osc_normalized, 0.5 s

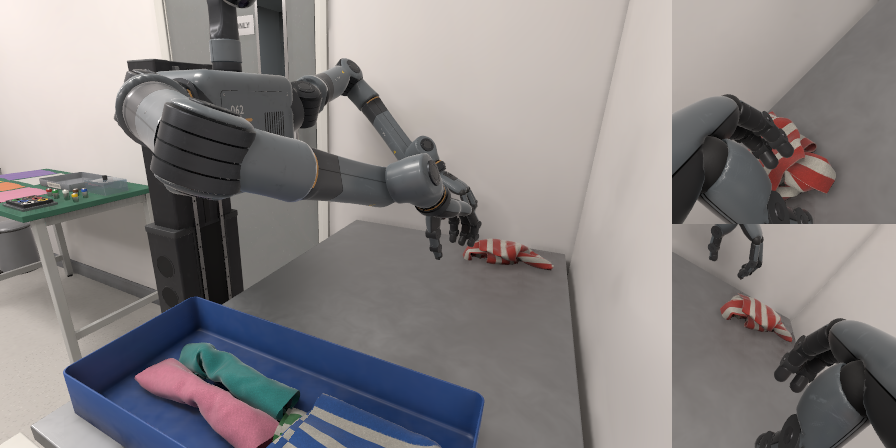R 522 104 969, 9 22 -97, 36 90 24, 49, tips 16 14 124, 26 79 125, 6 80 125, -16 80 121. L 468 455 925, 10 4 -99, -99 14 -9, 49, tips 16 -14 124, 27 -79 125, 6 -80 125, -16 -80 121. Base. Camera 658 -636 1260, -45 83 -32, 88 48 0

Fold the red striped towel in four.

[0.000, 0.000, 0.000, 0.000, 0.000, 0.000, -0.03, 0.000, 0.000, 0.000, 0.000, 0.000, 0.000, 0.000, 0.000, 0.000, 0.000, 0.000, 0.000, 0.096, -0.005, -0.075, 0.126, 0.026, -0.494, -0.08, 0.000, 0.000, 0.000, 0.002, -0.010, 0.000, 0.000, -0.006, 0.000, 0.000, 0.000, 0.000, 0.000, 0.000, 0.000]
